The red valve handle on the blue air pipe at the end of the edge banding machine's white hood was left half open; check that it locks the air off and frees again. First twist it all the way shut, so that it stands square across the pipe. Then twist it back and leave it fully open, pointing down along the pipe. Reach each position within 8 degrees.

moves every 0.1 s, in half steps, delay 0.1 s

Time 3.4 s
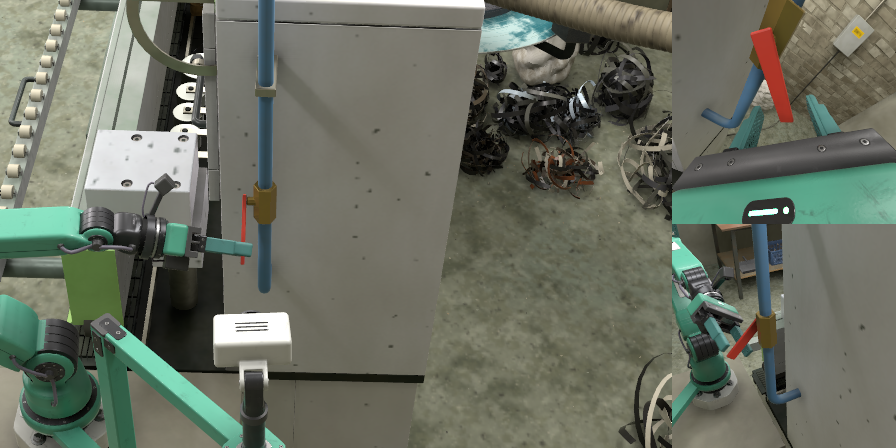C543 R483812565596526512527432432054

R506502501500500500460
R504500500500500500467
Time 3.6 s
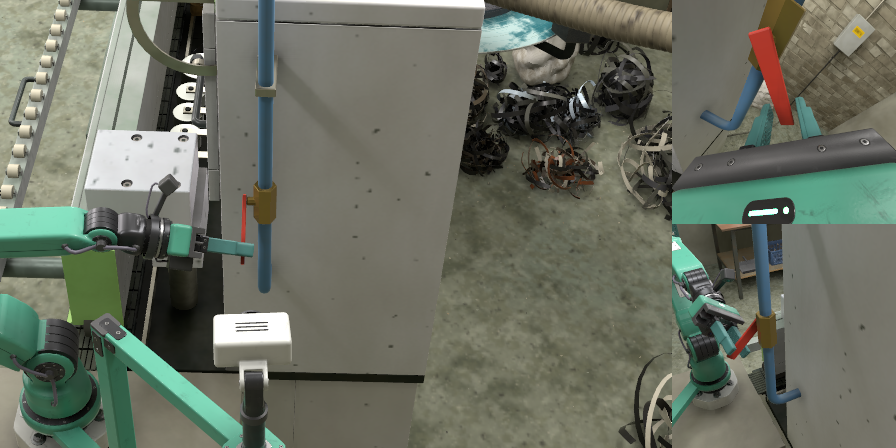C543 R484812565596526512527432432022

R502500500
hold
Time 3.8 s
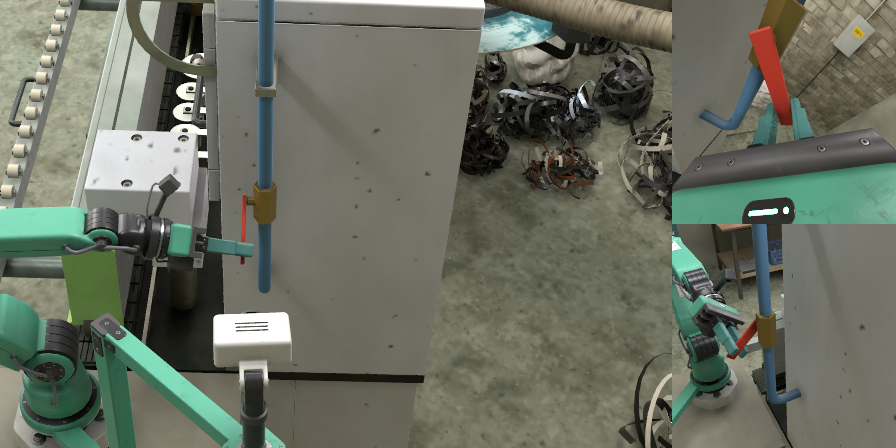C543 R484812565596526512527432432020

hold
hold
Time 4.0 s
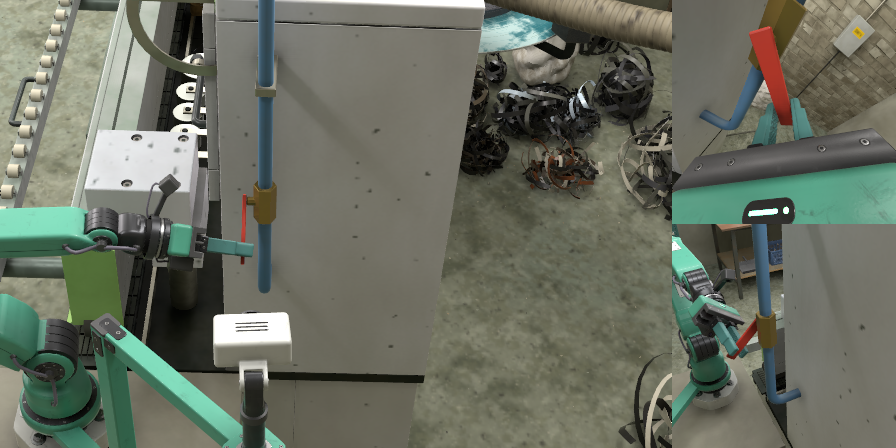C543 R484812565596526512527432432020

hold
R503494494492500499500
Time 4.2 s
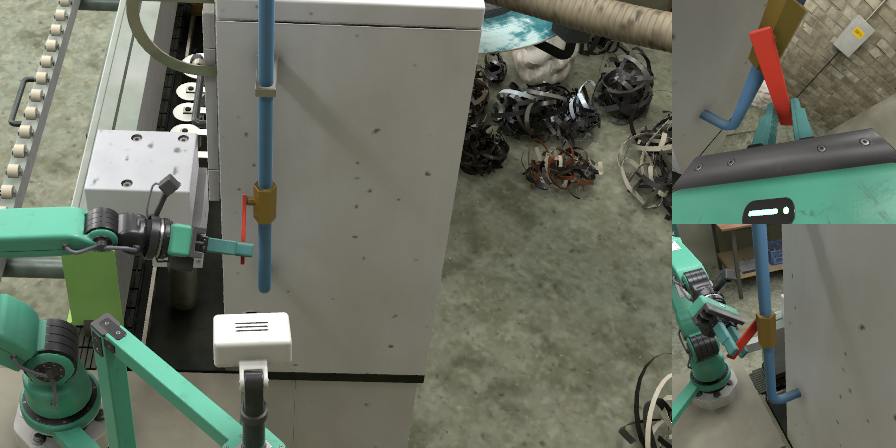C543 R484812565596526512527432432020

R501488488480498498500
R502480484466496497500
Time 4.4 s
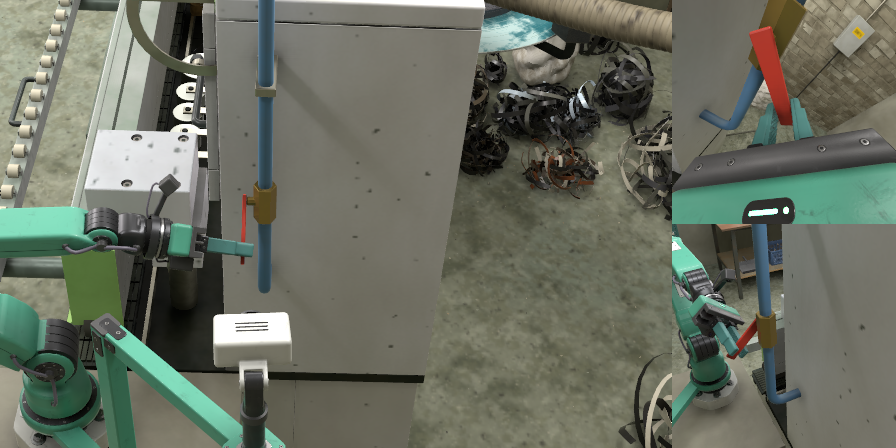C543 R484812565596526512527430434020

R502476482460496494500
R502474482458494494500
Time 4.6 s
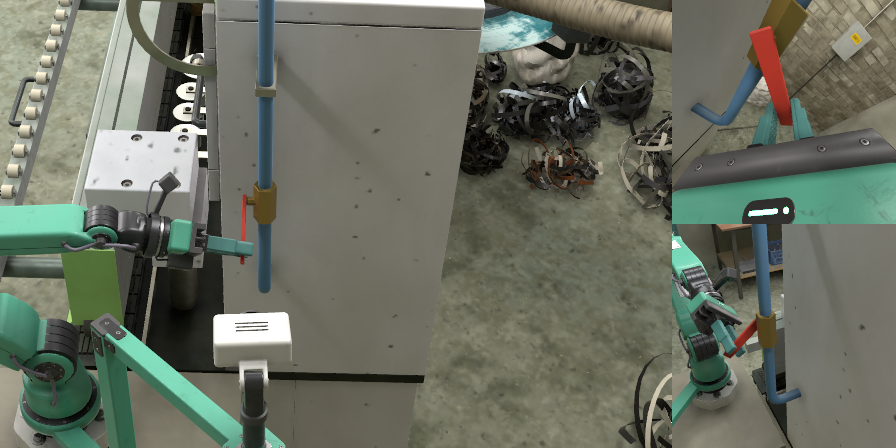C543 R484810564596527510528424441020

R502472482456494494500
R502470484454494494500
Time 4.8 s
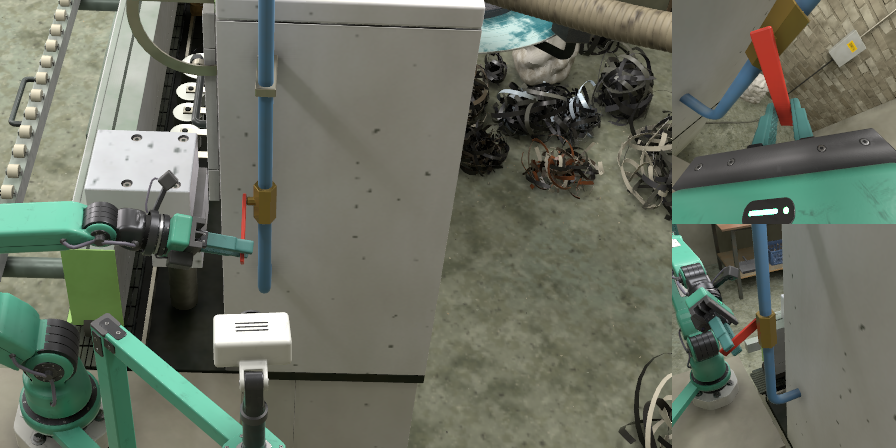C543 R484808562596527508528416454020

R501468486454492494500
R501468488456492494500
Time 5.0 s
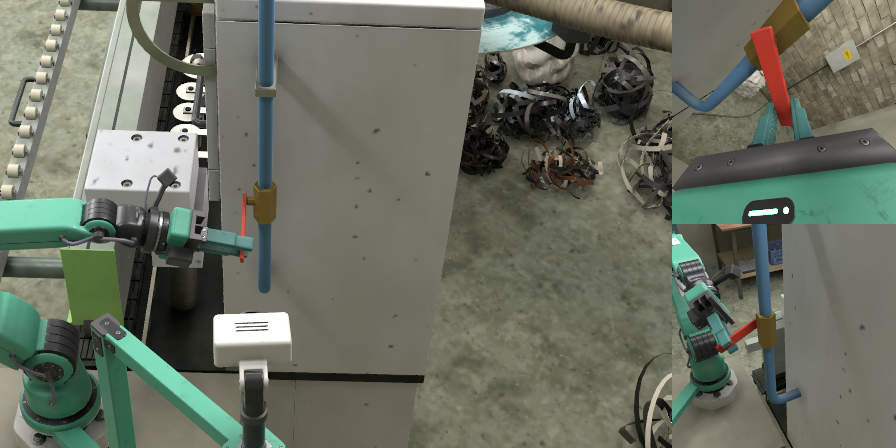C543 R484806561596527507528412463020

R501466490456492496500
R501466492454490496500
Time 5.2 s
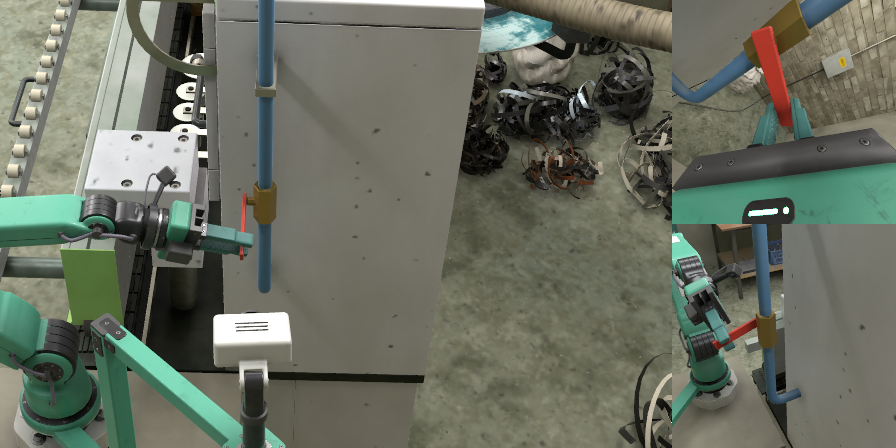C543 R484804560596527506528407474020

R501464494456490496500
R500470496462490494500
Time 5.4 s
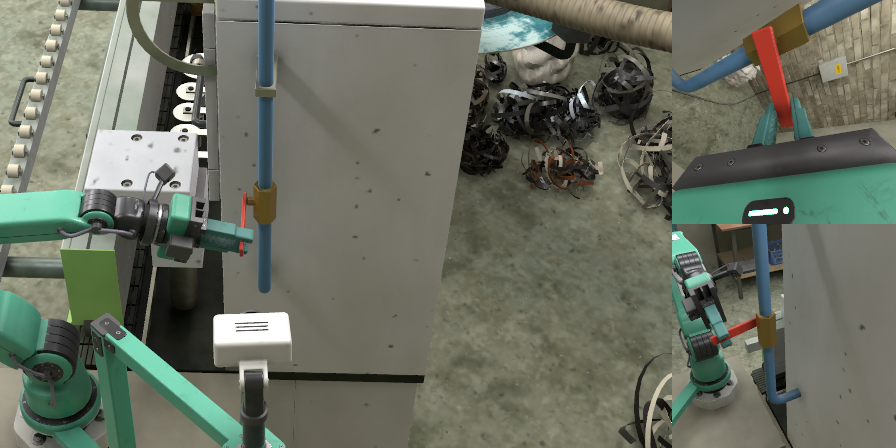C543 R484801560596528505528405490020

R500474498470492495500
R500482498
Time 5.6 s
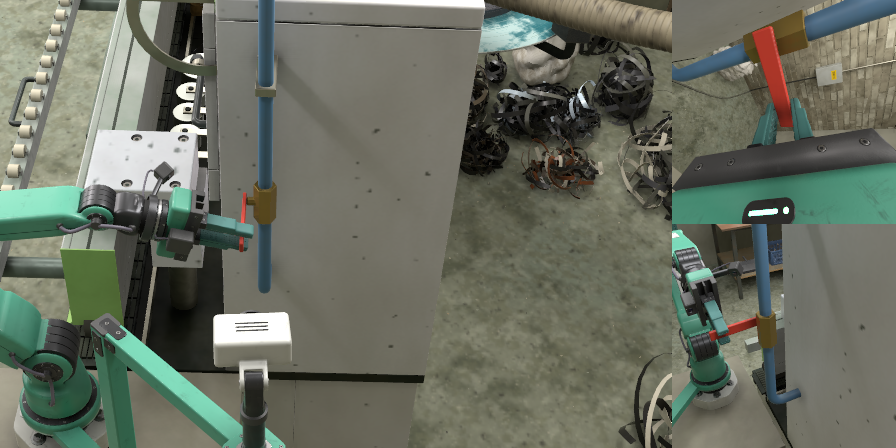C543 R484799560596528505528404497020

hold
hold
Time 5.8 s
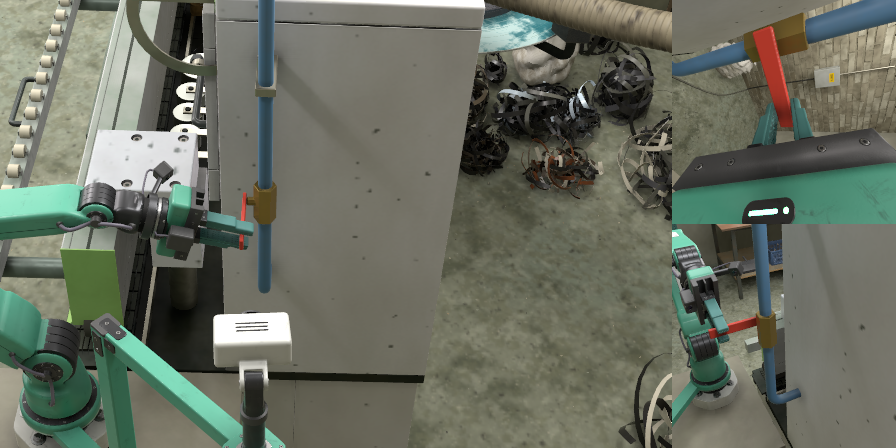C543 R484798559596528505528404501020

hold
R500498498504502496500
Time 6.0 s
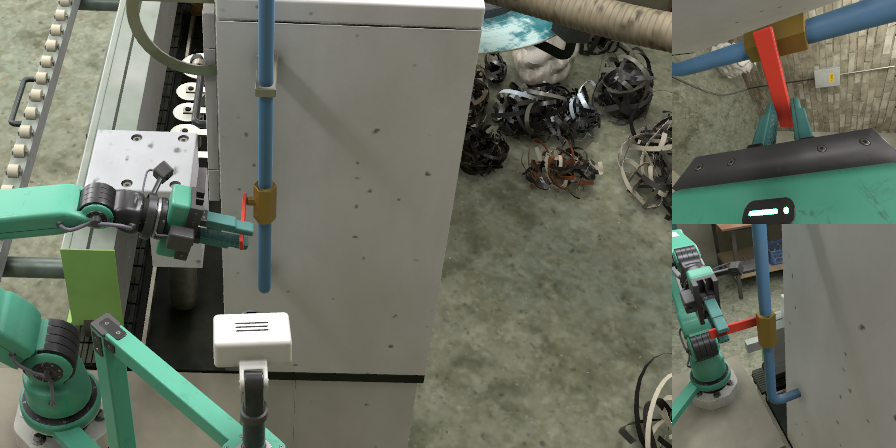C543 R484798559596528505528404501020

R500508498516504498500
R500518500530508499500
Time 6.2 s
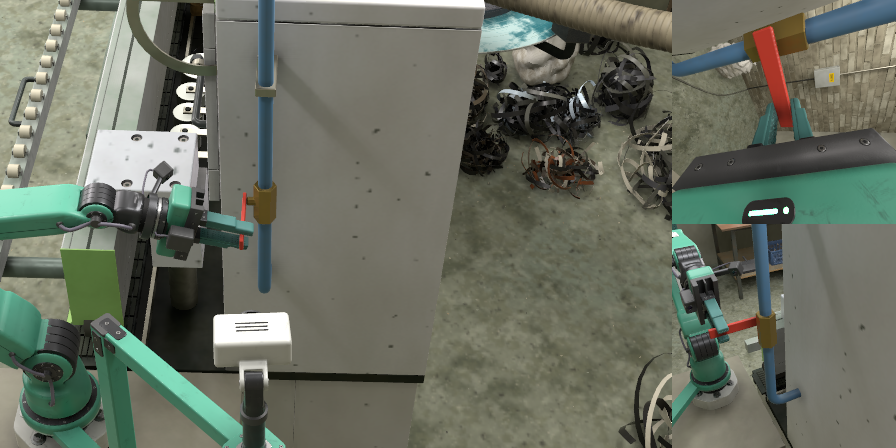C543 R484798559596527505527404500020

R500528502544512500500
R500532504550512501500
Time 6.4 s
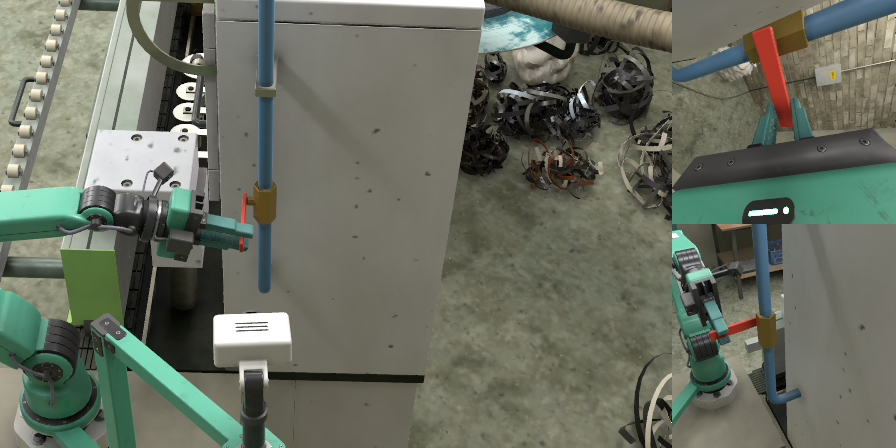C543 R484800560596527505527404492020

R499532508552512503500
R501532510552510503500
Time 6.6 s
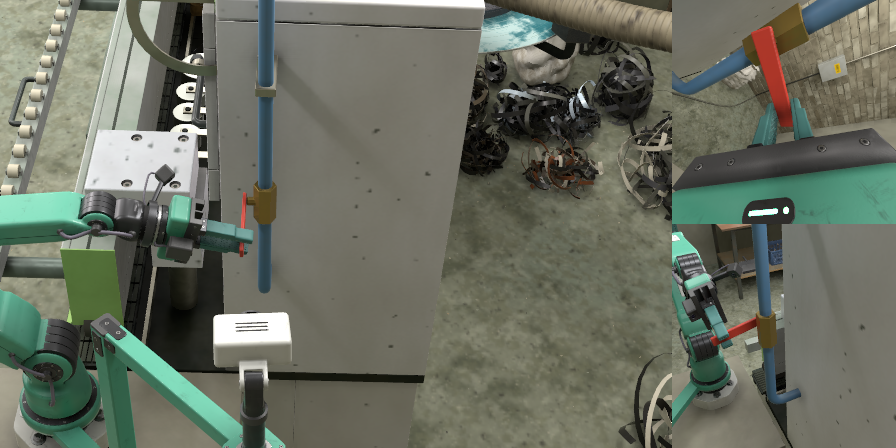C543 R484803560596526506527407475020

R501532512552510503500
R500530516552508503500
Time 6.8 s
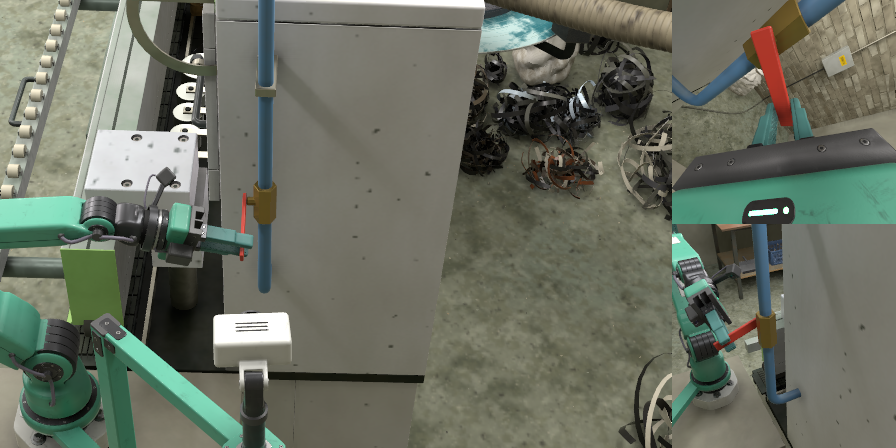C543 R484806561596526507527412461020

R500528518550508505500
R500528520550506505500
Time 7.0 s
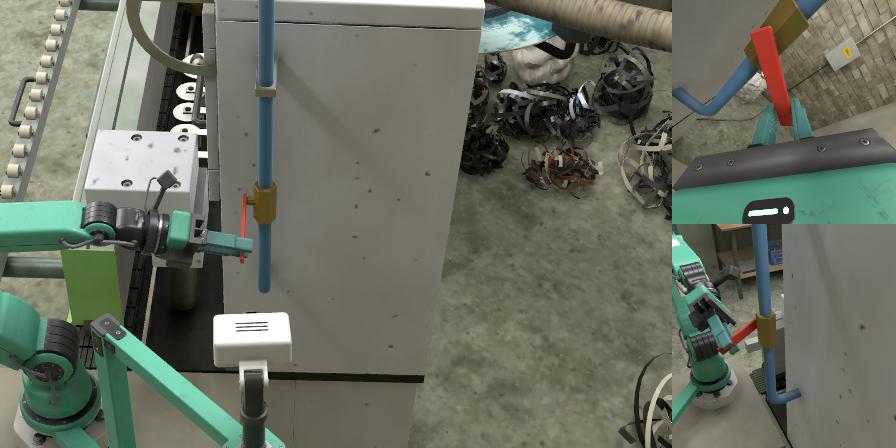C543 R484808562596526508527417451020

R502526522550506507500
R502524524552506507500
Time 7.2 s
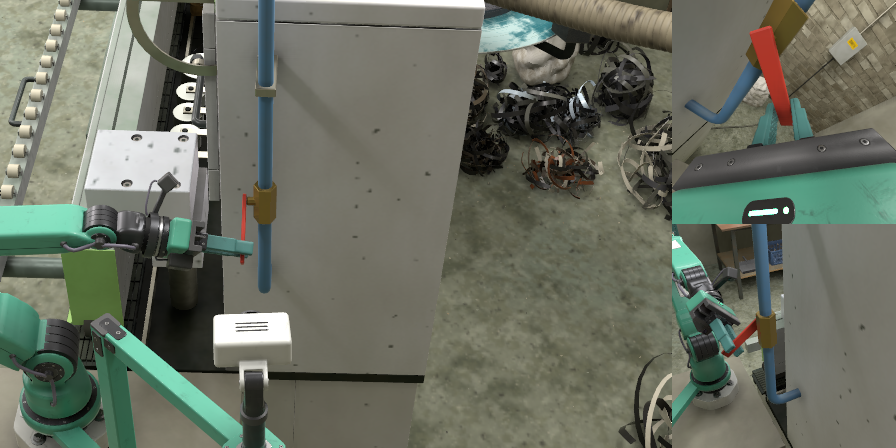C543 R484810564596526510527424440020

R502522526550504507500
R501520528550504507500
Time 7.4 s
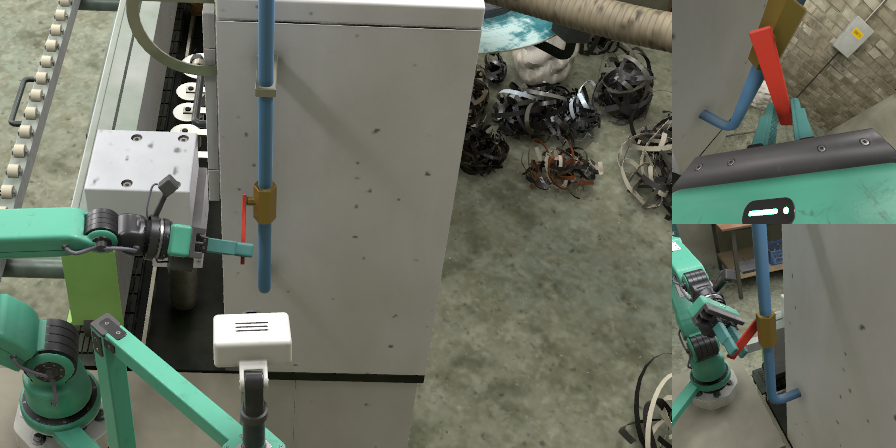C543 R484812566596526512527434430020

R501520530549504509500
R501516532549502509500
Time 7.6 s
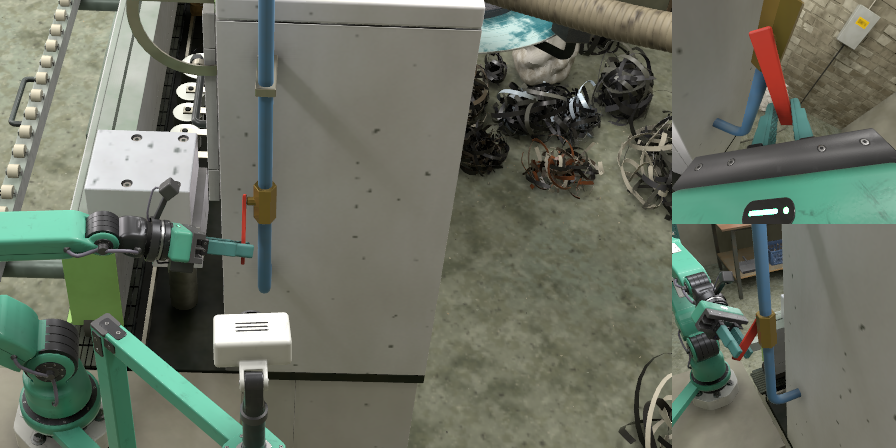C543 R484814568596525515527445421020

R501516534551502511500
R503512534551502511500
